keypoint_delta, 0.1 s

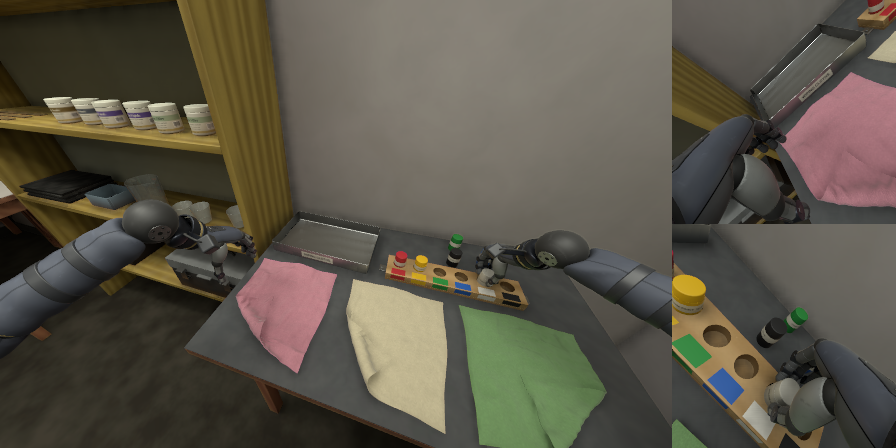R 416 482 421, 0 100 0, 6 0 100, 27, tips 15 26 124, 21 67 125, 4 69 126, -12 63 121, -28 65 110. L -245 409 394, 0 100 1, -45 1 -89, 79, tips 15 1 125, 21 -94 126, 4 -94 125, -12 -95 122, -28 -95 107. Base. Camera 532, 0 58 81, 100 0 0

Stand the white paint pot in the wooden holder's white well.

R500500500500501505500501496t500499500i500501500m500501500r500501500l500501500 L500500500502500504498500496t500500500i500500500m500500500r500500500l500500500 B500500500
